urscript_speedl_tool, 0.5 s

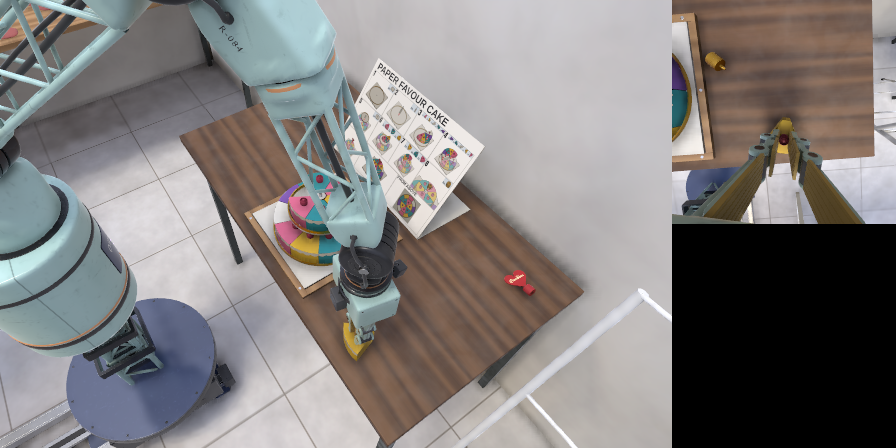R 52 900 380, 0 100 0, 37 0 -93, 18. Base. Camera 971, 0 80 60, 100 0 0

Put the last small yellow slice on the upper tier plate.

speedl(in_tool([-0.001, -0.041, -0.166, -0.01, 0.01, 0.10]), a=5)
rq_move(237)
set_base([0.000, 0.000, 0.000])
